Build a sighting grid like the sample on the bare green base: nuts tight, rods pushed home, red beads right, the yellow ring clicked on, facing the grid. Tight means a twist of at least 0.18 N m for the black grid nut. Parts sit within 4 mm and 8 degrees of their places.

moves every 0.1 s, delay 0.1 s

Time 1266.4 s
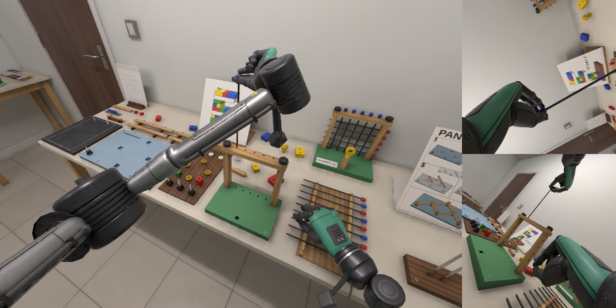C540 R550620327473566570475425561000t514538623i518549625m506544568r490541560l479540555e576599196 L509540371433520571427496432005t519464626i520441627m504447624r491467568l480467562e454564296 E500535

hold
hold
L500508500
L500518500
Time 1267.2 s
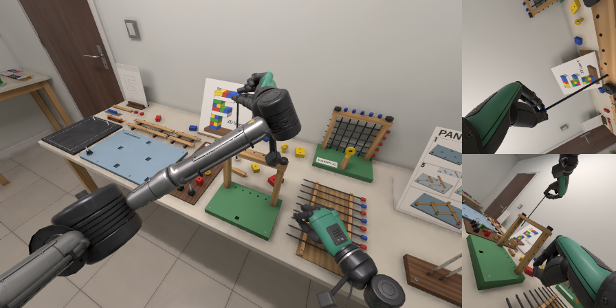C540 R550620327473566570475425561000t514538623i518549625m506544568r490541560l479540555e576599196 L509555371433520571427497432005t519464626i520441627m504447624r491467568l480467562e451570293 E500535

Ri500502500 L500551500
Ri500502500 L500549500
Ri500502500 L500543500
Ri500502500 L499533500
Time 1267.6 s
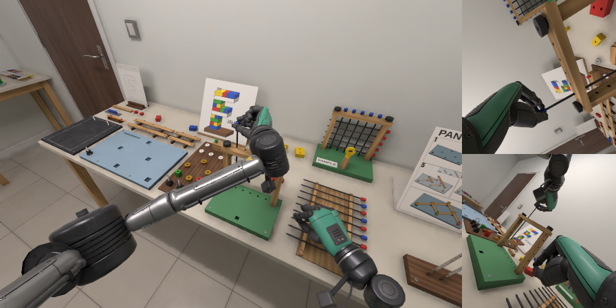C540 R550620327473566570475425561000t514538623i518549625m506544568r490541560l479540555e576599196 L509576371433520571427496432005t518464626i520441627m504447624r491467568l480467562e448578289 E500535

Ri500502500 L499522500
Ri500502500 L500513500
Ri500502500 L500506500
Ri500502500
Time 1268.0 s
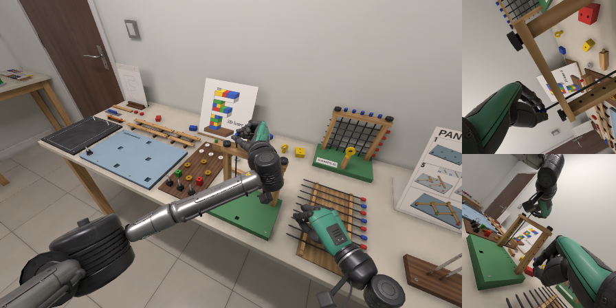C540 R550620327473566570475425561000t514538623i518549625m506544568r490541560l479540555e576599196 L509584371433520571427497432005t518464626i520441627m504447624r491467568l480467562e448581287 E500535

Ri500502500 L500501500
Ri500502500
Ri500502500
Ri500502500
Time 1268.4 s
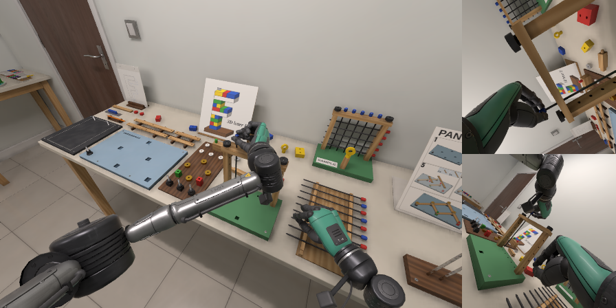C540 R550620327473566570475425561000t514538623i518549625m506544568r490541560l479540555e576599196 L509585371433520571427496432005t518464626i520441627m504447624r491467568l480467562e448581286 E500535

Ri500502500
Ri500502500
Ri500502500
hold
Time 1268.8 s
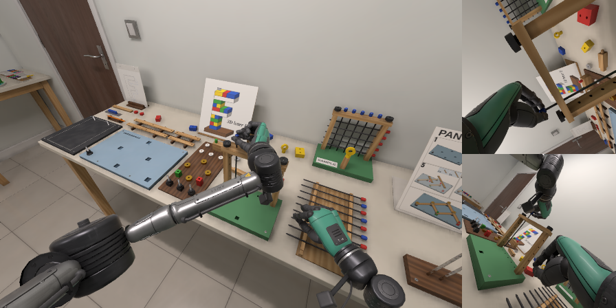C540 R550620327473566570475425561000t514538623i518549625m506544568r490541560l479540555e576600196 L509584371433520571427496432005t518464626i520441627m504447624r491467568l480467562e448581286 E500535

L500500499
L500501499501500500500
L499503499
L499503499501500499500
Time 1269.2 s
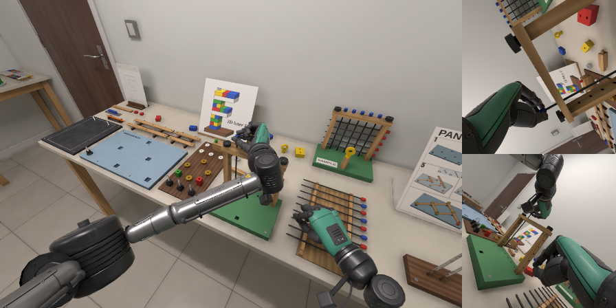C540 R550620327473566570475425561000t514538623i518549625m506544568r490541560l479540555e576599196 L509585371433520571427497432005t518464626i520441627m504447624r491467568l480467562e448582286 E500535

L500503500
L500502500
L500502500
hold
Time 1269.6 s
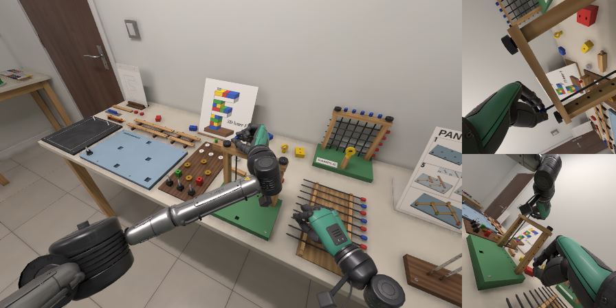C540 R550620327473566570475425561000t514538623i518549625m506544568r490541560l479540555e576600196 L509586371433520572427498432005t518464626i520441627m504447624r491467568l480467562e447582286 E500535

hold
hold
L500501500
L500503500
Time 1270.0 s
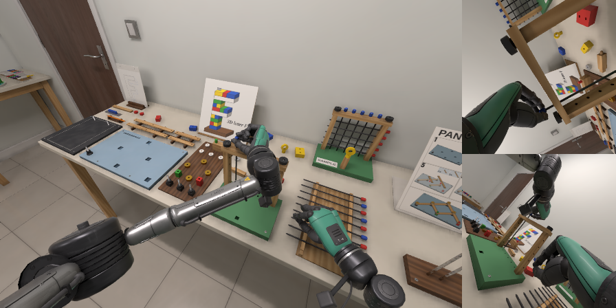C540 R550620327473566570475425561000t514538623i518549625m506544568r490541560l479540555e576599196 L509586371433520572427498432005t518464626i520441627m504447624r491467568l480467562e447582286 E500535

L500505499
L500504499
L500504500
L500504500
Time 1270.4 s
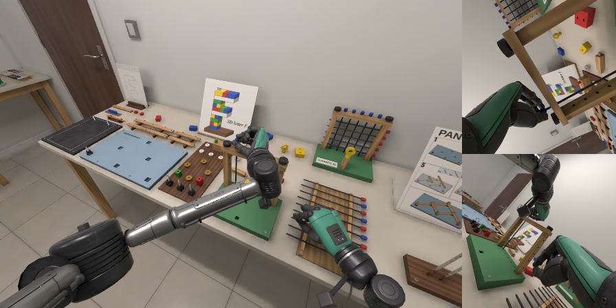C540 R550620327473566570475425561000t514538623i518549625m506544568r490541560l479540555e576600196 L509588371433520572427498432005t518464626i520441627m504447624r491467568l480467562e447583285 E500535

L500503500
L500502500
hold
L500501500
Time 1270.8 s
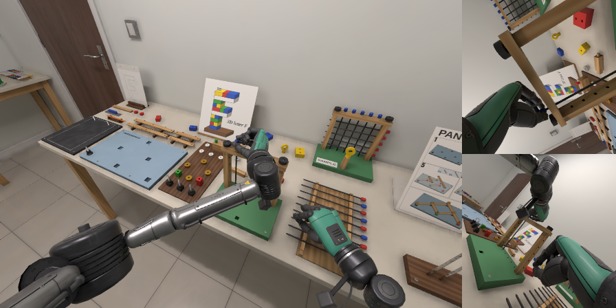C540 R550620327473566570475425561000t514538623i518549625m506544568r490541560l479540555e576599196 L509589371433520572427498432005t518464626i520441627m504447624r491467568l480467562e447583285 E500535

hold
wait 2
L500503500
L499506500
L499507500
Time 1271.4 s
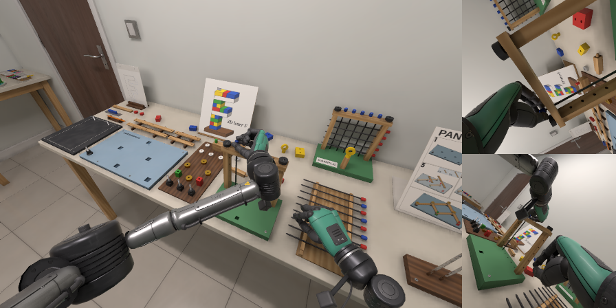C540 R550620327473566570475425561000t514538623i518549625m506544568r490541560l479540555e576599196 L509590371433520572427498432005t518464626i520441627m504447624r491467568l480467562e448583285 E500535

L500505500
L500503500
hold
hold
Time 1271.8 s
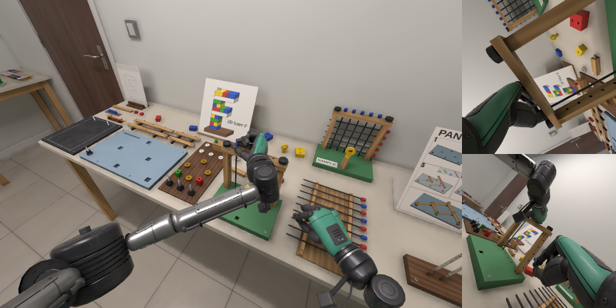C540 R550620327473566570475425561000t514538623i518549625m506544568r490541560l479540555e576599196 L509592371433520572427498432005t518464626i520441627m504447624r491467568l480467562e448584284 E500535

hold
Lt502505500i500494501m500492500
Lt505516499i500492500
Lt508514499i499492500m501492499
Lt508516498i499494500m500491499
Lt507516498i500500501m500493500
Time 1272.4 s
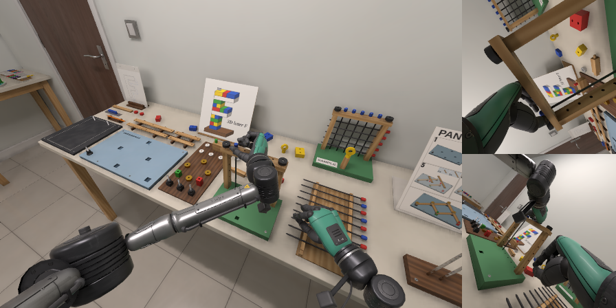C540 R550620327473566570475425561000t514538623i518549625m506544568r490541560l479540555e576599196 L509592371433520572427498432022t520474626i520435627m504440624r491467568l480467562e447584284 E500535

Lt505511500i501502500m499496501
Lt503501501i501504500
Lt501496502
Lt499496501
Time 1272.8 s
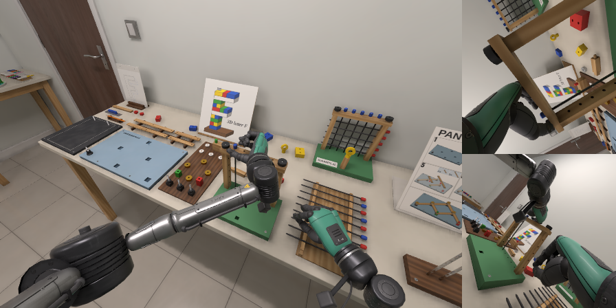C540 R550620327473566570475425561000t514538623i518549625m506544568r490541560l479540555e576599196 L509592371433520572427498432036t522486625i520435627m504434624r491467568l480467562e448584284 E500535

Lt497498501
Lt495501500
Lt495501500
Lt497502500
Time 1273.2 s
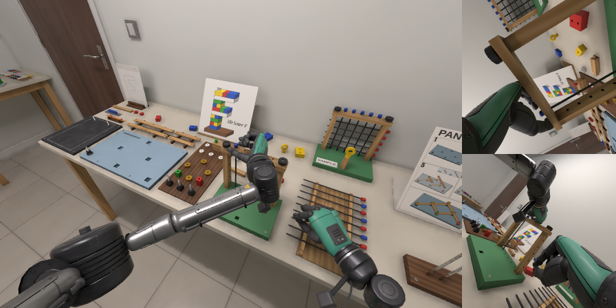C540 R550620327473566570475425561000t514538623i518549625m506544568r490541560l479540555e576599196 L509592371433520571427498432032t518482626i520436627m504434624r491467568l480467562e448584284 E500535

Lt501501500i500499500
Lt504501500i500497499m500499501
Li501494500
Li501495499
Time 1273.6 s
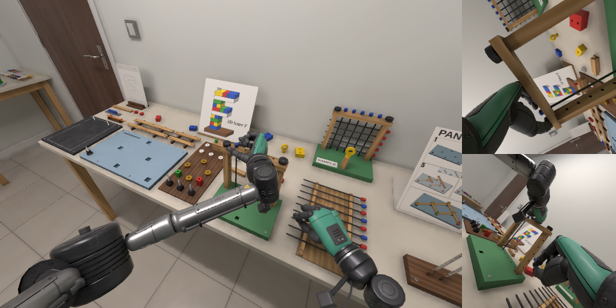C540 R550620327473566570475425561000t514538623i518549625m506544568r490541560l479540555e576599196 L509592371433520572427498432034t517483626i520436627m504434624r491467568l480467562e447584284 E500535

Li501499499
hold
hold
L508497490
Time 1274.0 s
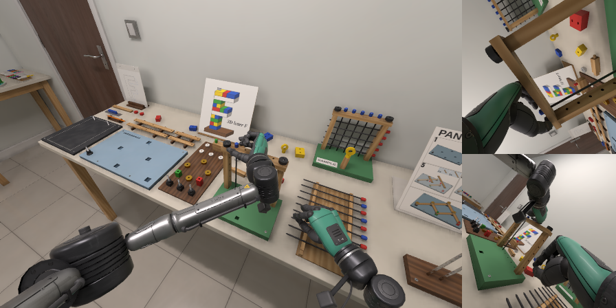C540 R550620327473566570475425561000t514538623i518549625m506544568r490541560l479540555e576599196 L509592371433520572427498432036t519484626i521433626m504433625r491467568l480467562e447584284 E500535

L513494482499500498500e506500500
L498489479496499494500
L475484483493497489500
L456482488492497486500
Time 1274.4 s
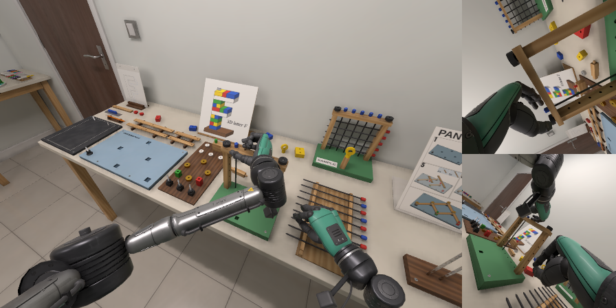C540 R550620327473566570475425561000t514538623i518549625m506544568r490541560l479540555e576600196 L509589365434526570427500431036t519484626i521433626m504433625r491467568l480467562e447584284 E500535

L449482491491497485500
L446482492491496485500
L446482492490496484500
L446483493490496484500e461497487
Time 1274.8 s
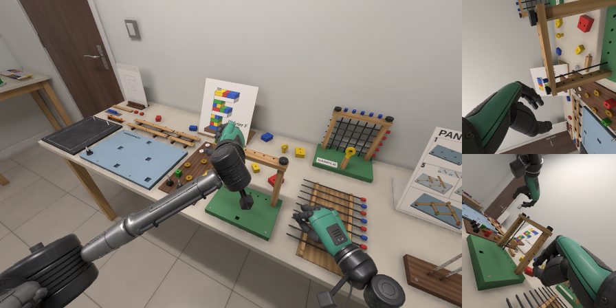C540 R550620327473566570475425561000t514538623i518549625m506544568r490541560l479540555e576600196 L490583360439548563431506428036t519484626i521433626m504433625r491467568l480467562e433587280 E500535

L446484493491496484500
L446485492491496484500
L446487492490497484500
L445488492490497484500
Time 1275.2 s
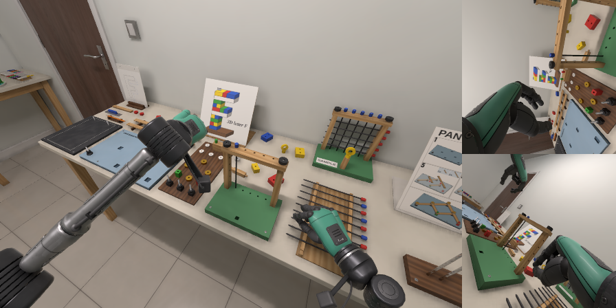C540 R550620327473566570475425561000t514538623i518549625m506544568r490541560l479540555e576600196 L468578357450569552436512424036t519484626i521433626m504433625r491467568l480467562e417586273 E500535

Ri499502500 L446490493491497484500
L446492493491497484500
L446494492490497485500
L445495492490497485500
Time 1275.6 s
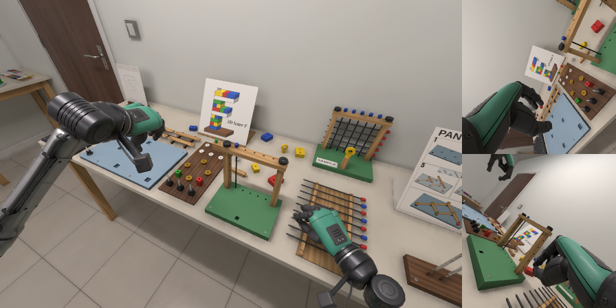C540 R550620327473566570475425561000t514538623i518549625m506544568r490541560l479540555e576600196 L446574353466585541442515420036t519484626i521433626m504433625r491467568l480467562e404583264 E500535

L445496492490496484500
L445498493490496484500
L446499493490497484500
L447499493490497484500
